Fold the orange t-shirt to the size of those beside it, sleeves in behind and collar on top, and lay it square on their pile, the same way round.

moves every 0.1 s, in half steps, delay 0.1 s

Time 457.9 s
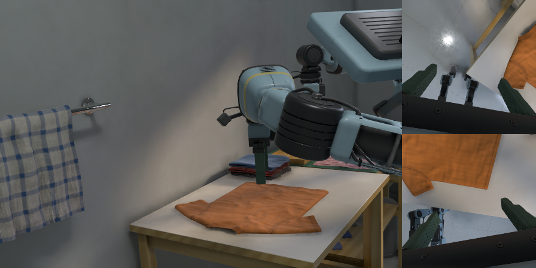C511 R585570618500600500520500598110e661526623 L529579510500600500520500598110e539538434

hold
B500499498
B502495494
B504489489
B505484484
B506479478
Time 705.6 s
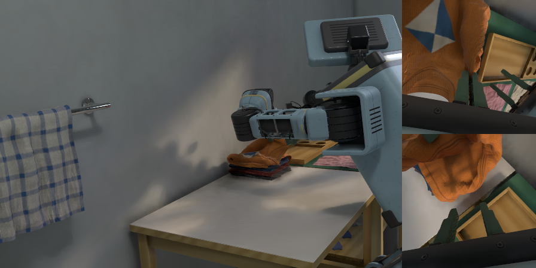C511 R588612738448583482454491588040e694559737 L567601717518588544552453571004e533566620

R505500496501504506500
R505500496499504504500
R503500495499506504500
R503500495501506506500
R505500496501506506500
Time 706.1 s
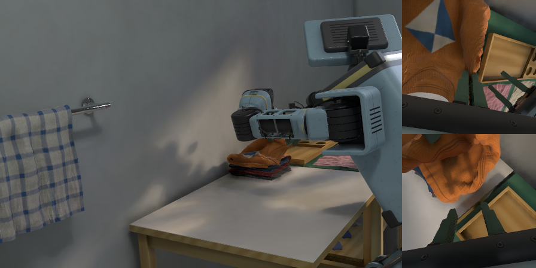C511 R589612736443581485459488590043e698559736 L567601717518588544552453571004e533566620

R503500495501506506500
R503500495501506506500
R503500495500506507503
R503500495500506507500
R503500495501506506500
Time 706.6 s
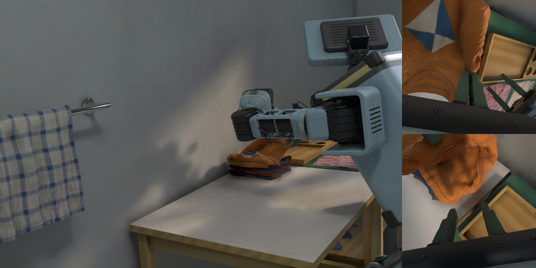C511 R590612735437577488465486593046e702560735 L567601717518588544552453571004e533566620

R505500496501506506500
R503500495500506507500
R503500495500508507500
R503500495500508507500
R503500495501506506503
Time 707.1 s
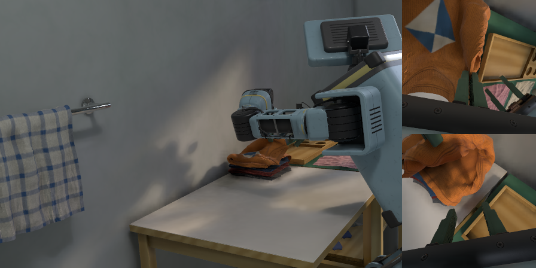C511 R591612734433574492471483594046e705560734 L567601717518588544552453571004e533566620

R503502495501506506500
R503500495500508507500
R503500495500508507500
R503500495500508507500
R503502495498508506500
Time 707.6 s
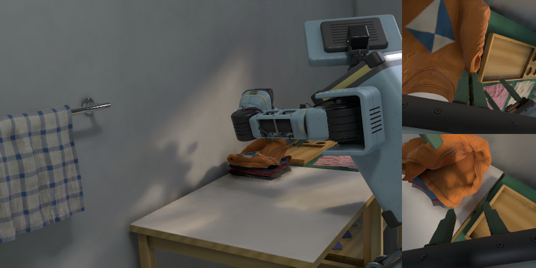C511 R592612733428569497479481596049e708561733 L567601717518588544552453571004e533566620

R503500495490514508503
R502500494480520508500
R501500496485514504500
Re497494501
hold
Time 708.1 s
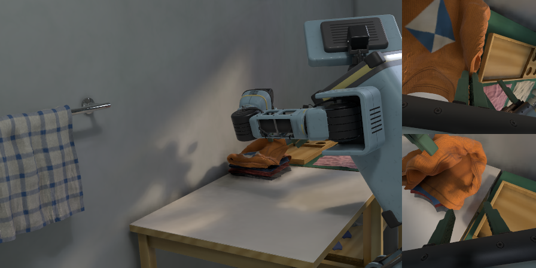C511 R593612731424565500492490599052e711562732 L567601717518588544552453571004e533566620

R500500500500500500500
hold
hold
hold
R501500498488510504500
R502502497477522506500
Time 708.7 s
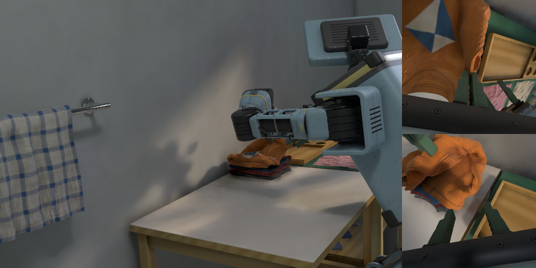C511 R593612731424565500493491599052e711562732 L567601717518588544552453571004e533566620

R502502497473526508500
R501502496473526508503
R501502496473524508500
R502504494474524506500
R502502494474524506500
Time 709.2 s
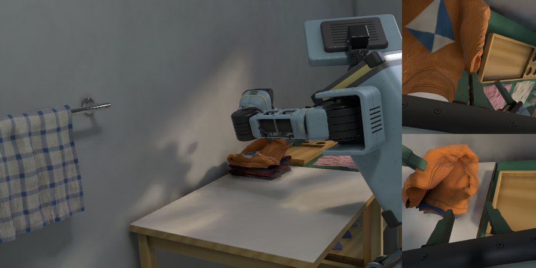C511 R593613730420560503518519597055e713564730 L567601717518588544552453571004e533566620

R502502494475524507500
R501504496475524507500
R501504496475524507500
R501504496475524507500
R502504497477522506503
